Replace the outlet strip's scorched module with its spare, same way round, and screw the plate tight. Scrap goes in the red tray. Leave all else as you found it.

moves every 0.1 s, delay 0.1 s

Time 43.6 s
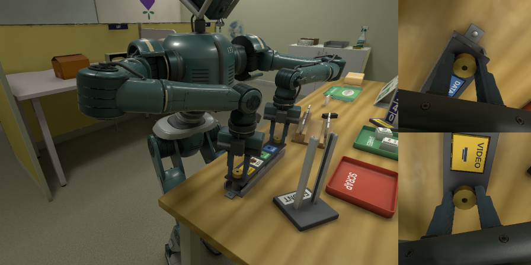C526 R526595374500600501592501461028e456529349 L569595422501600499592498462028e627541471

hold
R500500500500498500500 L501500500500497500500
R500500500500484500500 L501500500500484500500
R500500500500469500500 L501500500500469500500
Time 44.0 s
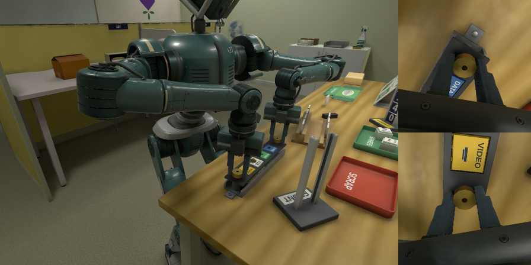C526 R526595374500600501594501465028e456529349 L569595422501600499594498466028e627542471

R500500500500458500500 L501500500500457500500
R500500500500452500500e499498500 L501500500500451500500
R500500500500450500500 L501500500500449500500
R500500500500449500500 L501500500500449500500
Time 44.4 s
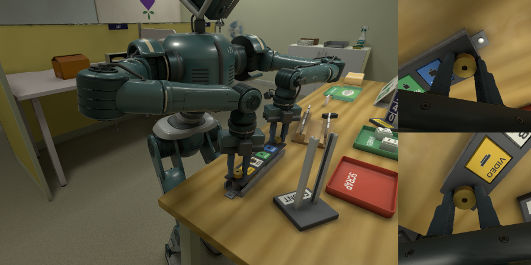C526 R526595374500600500596500529028e456529349 L569595422501600499596499529028e627544471

R500500500500449500500 L501499500500449500500e500501501
R500499500500450500500 L501499500500449500500
R500499500500450500500 L500499500501449500500
R500499500500450500500 L500499500501450500500
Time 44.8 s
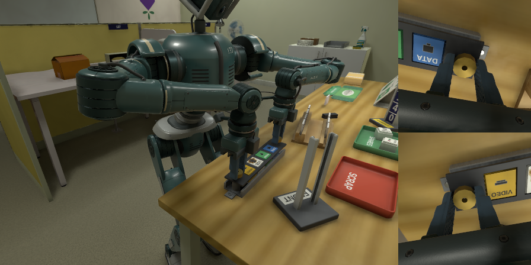C526 R525595374500600500550500587028e456529349 L569594422501600499549500587028e627545471

R501499500500454500500 L500499500500454500500e500500500
R500498500500462500500 L500499500500462500500
R500499500500478500500e502496501 L500499500500478500500
R500499500500492500500 L500499500500492500500
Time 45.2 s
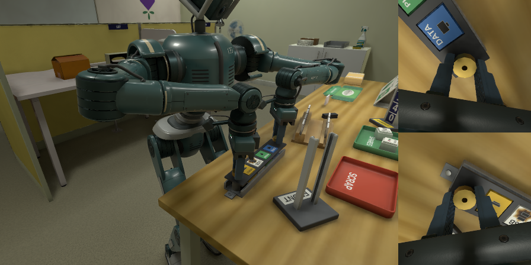C526 R526594374500600500490500600028e456529349 L569594422501600500489501599028e627545471

hold
hold
R500498500 L500498500
R500496500 L500496500
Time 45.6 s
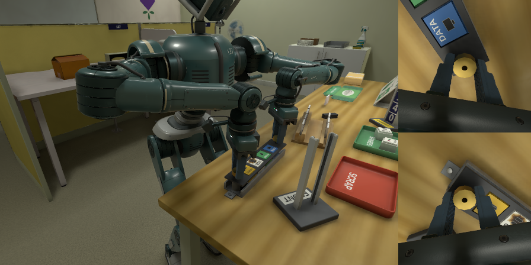C526 R526594374500600500487500599028e456529349 L569594422501600499486501599028e627545471

R499492498500501500500 L501492499
R496489495500504500500 L504489496
R489490487500509500500 L512491489
R481495479500514500500 L520495483
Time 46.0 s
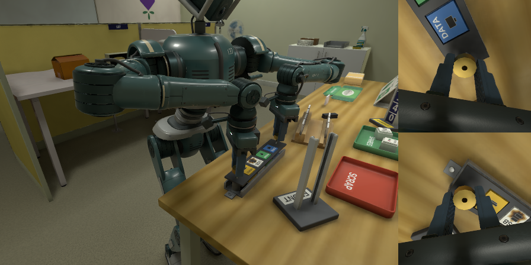C526 R524591373500600500492500600028e452527349 L571590421501600499486501599028e627543471

R476500473500519500500 L525501478
R475505472500520501500 L527506476e501498502
R480514477500516501500 L521515481499500499500
R487522484499510500500 L514523488
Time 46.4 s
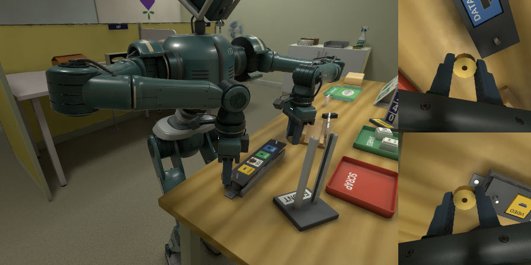C526 R514591362500600501518499598028e440529350 L581591412501600500486500599028e627543471

R493528493499505500500 L506529495
R498530498 L502529499
R500525500 L500524500
R500518500 L500517500
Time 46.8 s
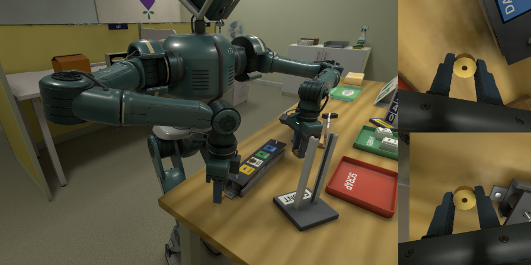C526 R512604359499600500525500597028e439534350 L584603410502600499486501599028e626548472

R500510500 L499509500
R501505500 L499504501
L500502501
hold
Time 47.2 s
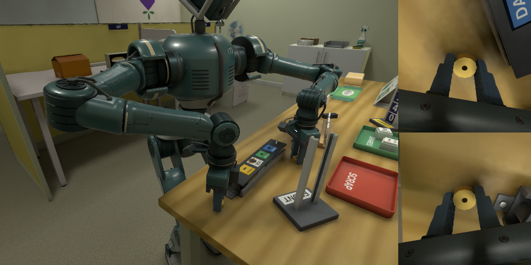C526 R512608359499600500525500597028e440536350 L583607410502600499486501599028e626550472

L500501500
hold
R499501500501500500514 L500501500500500500514
hold
R500500500
